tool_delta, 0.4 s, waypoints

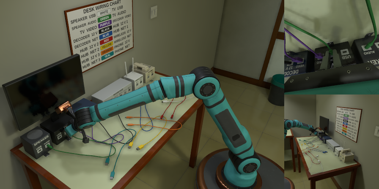R -374 863 976, -53 75 39, -59 0 -81, 10. Base. Camera 915, 0 54 84, 100 0 0

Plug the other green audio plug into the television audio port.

R489500508500500500490 B500500500
